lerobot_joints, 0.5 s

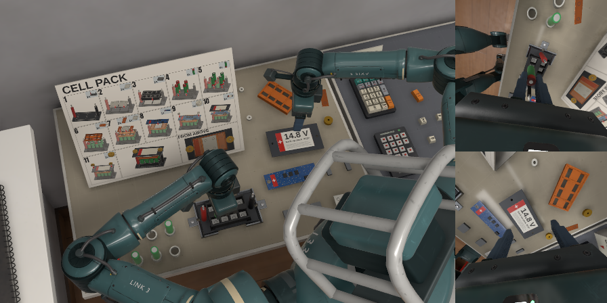R joints 90 38 -106 91 -90 74 -6, 498 -185 917, 0 0 -100, 85 -52 0, 78. L joints 72 39 -83 122 76 -94 -14, 353 116 942, 0 1 -100, 100 -10 0, 17. Torso joints 436. Base. Camera -48 318 2144, 39 -21 -90, -46 -89 2
{"right_j1.pos": 90.3, "right_j2.pos": 37.6, "right_j3.pos": -106.0, "right_j4.pos": 90.6, "right_j5.pos": -90.1, "right_j6.pos": 74.1, "right_j7.pos": -5.6, "right_grip.pos": 71, "left_j1.pos": 71.8, "left_j2.pos": 38.9, "left_j3.pos": -82.5, "left_j4.pos": 122.2, "left_j5.pos": 76.0, "left_j6.pos": -94.4, "left_j7.pos": -13.8, "left_grip.pos": 16, "t1.pos": 435.9, "forward.pos": 0.0, "left.pos": 0.0, "turn_left.pos": 0.0}

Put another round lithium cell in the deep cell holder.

{"right_j1.pos": 90.3, "right_j2.pos": 37.6, "right_j3.pos": -106.0, "right_j4.pos": 90.6, "right_j5.pos": -90.1, "right_j6.pos": 74.1, "right_j7.pos": -5.6, "right_grip.pos": 71, "left_j1.pos": 72.4, "left_j2.pos": 30.3, "left_j3.pos": -83.4, "left_j4.pos": 118.6, "left_j5.pos": 75.1, "left_j6.pos": -95.3, "left_j7.pos": -14.6, "left_grip.pos": 9, "t1.pos": 435.9, "forward.pos": -0.3, "left.pos": 0.0, "turn_left.pos": 0.0}
